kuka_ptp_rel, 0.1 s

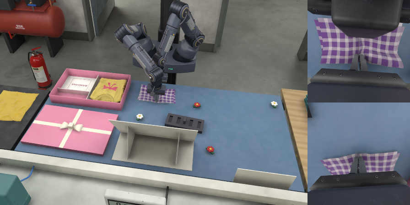R joints -8 65 25 77 -43 65 -129, 494 11 15, -13 0 -99, 1 -100 0, 2. L joints -47 50 -20 112 -15 24 46, 401 6 15, 14 0 -99, 1 -100 0, 5. Torso joints 487. Base. Camera 1776 214 1213, -72 -12 -69, -17 98 0

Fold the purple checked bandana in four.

R: GRIP(0.0)
L: GRIP(6.7)
